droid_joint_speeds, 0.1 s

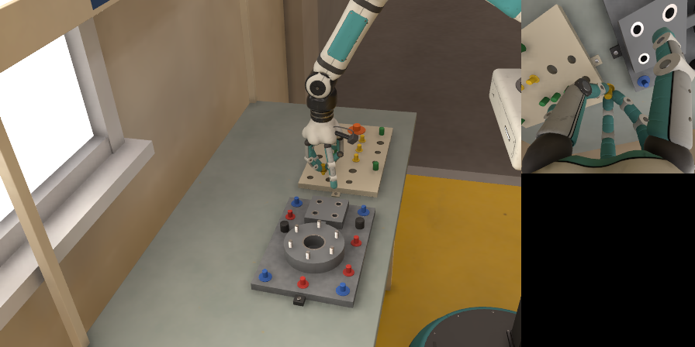R joints 9 48 104 0 28 -12, 569 -77 108, 0 0 -100, 100 7 0, 8, tips 0 -12 146, 92 -30 144, 7 10 146, -7 9 146, -94 -30 143. Torso joints 874. Base. Camera 439 1168 942, 20 -80 -56, -98 -19 -8

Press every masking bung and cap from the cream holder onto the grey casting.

[-0.43, -0.11, 0.28, 0.01, -0.16, 0.37, 1.00, 0.000, 0.000, 0.000, -0.012, 0.004, 0.004, 0.000, 0.000, 0.000, 0.000, 0.000, 0.000, 0.015, 0.004, 0.008, 0.000, 0.000, 0.000, 0.00]
